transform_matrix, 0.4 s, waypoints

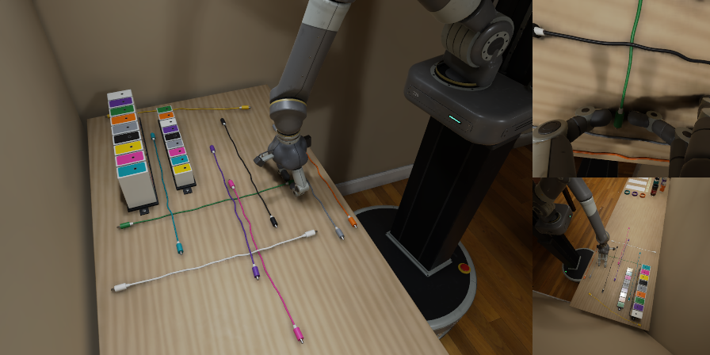R 474 -131 1, -6 0 -100, -5 -100 1, 23, tips 0 -26 155, 30 123 158, 0 20 156, -30 120 161. Base. Camera 929 532 813, -35 -62 -70, -87 50 0
matrix: 0.997 -0.053 -0.061 0.474 -0.053 -0.999 -0.003 -0.131 -0.061 0.007 -0.998 0.001; gripper: 0.023; thumb: 0.000 -0.026 0.155; index: 0.030 0.123 0.158; middle: 0.000 0.020 0.156; ring: -0.030 0.120 0.161
base: 0.000 0.000 0.000

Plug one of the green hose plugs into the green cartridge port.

matrix: 0.996 -0.059 -0.065 0.475 -0.058 -0.998 0.004 -0.130 -0.065 0.000 -0.998 0.001; gripper: 0.000; thumb: 0.000 -0.002 0.145; index: 0.030 0.115 0.165; middle: 0.000 -0.011 0.140; ring: -0.030 0.110 0.169
